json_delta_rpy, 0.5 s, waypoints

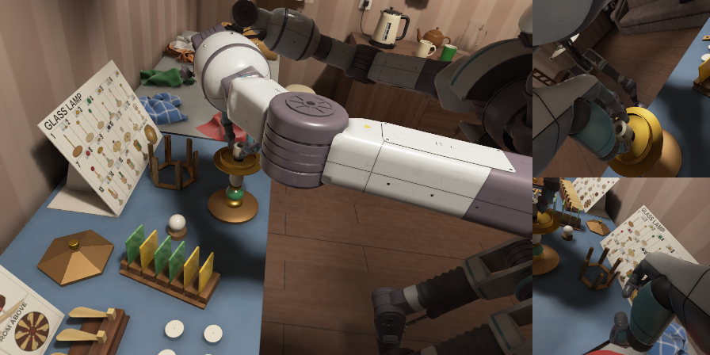R 775 -491 967, -4 3 -100, 71 70 0, 16, tips 24 33 134, 25 83 136, 9 54 93. L 660 -189 967, 0 -1 -100, 88 -47 1, 21, tips 22 -37 153, 34 -78 154, 8 -79 154. Base. Camera 618 587 1481, -4 -79 -61, -99 -5 14

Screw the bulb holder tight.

{"right": {"position": {"x": -0.2, "y": 0.1, "z": 0.3}, "thumb": {"thumb_x": 0.1, "thumb_y": 0.0, "thumb_z": 0.0}, "index": {"index_x": -0.2, "index_y": -0.1, "index_z": -0.1}, "middle": {"middle_x": 0.0, "middle_y": 0.1, "middle_z": -0.1}}, "left": {"position": {"x": -2.3, "y": -1.3, "z": 0.0}, "rotation": {"roll": 0.4, "pitch": -0.1, "yaw": 2.0}, "grip": 0.20, "thumb": {"thumb_x": -0.1, "thumb_y": 1.1, "thumb_z": 0.0}, "index": {"index_x": 0.0, "index_y": -1.1, "index_z": 0.0}, "middle": {"middle_x": 0.0, "middle_y": -1.1, "middle_z": 0.0}}, "base": {"forward": -0.1, "left": -0.1, "turn_left": 0.0}}
